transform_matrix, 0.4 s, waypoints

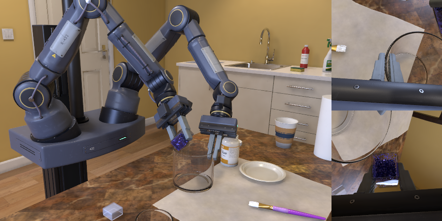R 517 -8 165, 70 -35 -62, 69 15 70, 36. L 566 75 108, 24 -66 -71, -94 -34 0, 6. Camera 978 -616 457, -63 73 -26, 76 66 1
right matrix: 0.156 0.693 0.704 0.517 0.923 0.151 -0.353 -0.008 -0.351 0.705 -0.616 0.165; gripper: 0.036
left matrix: 0.238 -0.941 0.238 0.566 -0.667 -0.337 -0.664 0.075 0.705 -0.001 -0.709 0.108; gripper: 0.006

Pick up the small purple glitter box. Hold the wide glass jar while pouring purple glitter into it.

right matrix: 0.124 0.598 0.792 0.518 0.830 0.374 -0.413 -0.002 -0.543 0.709 -0.450 0.165; gripper: 0.033
left matrix: 0.239 -0.941 0.239 0.566 -0.667 -0.338 -0.664 0.075 0.706 -0.001 -0.708 0.108; gripper: 0.004
